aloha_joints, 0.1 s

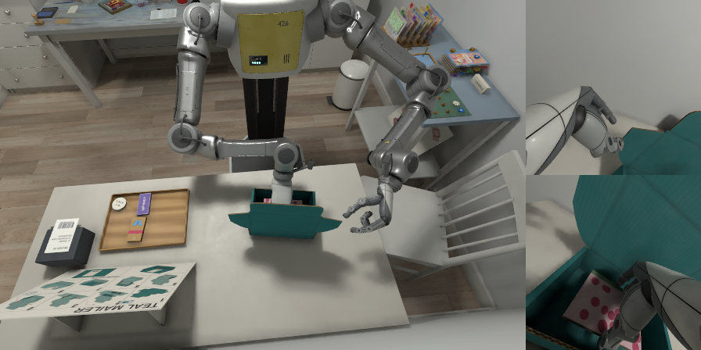R joints 54 23 -71 102 20 -96 95, 631 2 52, 2 0 -100, 97 -22 2, 65, tips 10 -5 133, 16 105 135, 7 48 68, -11 47 60. L joints 43 61 -59 100 30 -11 115, 731 184 180, 17 -88 -44, -98 -20 1, 16, tips 15 -28 135, 17 -74 136, 7 -47 80, -11 -44 71. Torso joints 730. Base. Camera 963 -89 873, -51 3 -86, 8 100 -1
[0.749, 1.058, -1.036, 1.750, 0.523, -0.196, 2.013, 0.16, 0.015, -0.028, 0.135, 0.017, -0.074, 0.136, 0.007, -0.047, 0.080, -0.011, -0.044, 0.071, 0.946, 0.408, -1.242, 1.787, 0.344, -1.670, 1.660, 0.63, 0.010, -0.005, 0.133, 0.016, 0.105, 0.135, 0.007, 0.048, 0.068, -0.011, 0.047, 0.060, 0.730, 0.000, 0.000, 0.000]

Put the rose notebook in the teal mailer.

[0.749, 1.059, -1.036, 1.751, 0.524, -0.196, 2.014, 0.15, 0.015, -0.028, 0.135, 0.017, -0.073, 0.136, 0.007, -0.046, 0.079, -0.011, -0.044, 0.072, 0.917, 0.398, -1.274, 1.744, 0.307, -1.618, 1.677, 0.48, 0.010, 0.022, 0.134, 0.017, 0.079, 0.137, 0.007, 0.048, 0.068, -0.011, 0.046, 0.061, 0.729, 0.000, 0.000, 0.000]
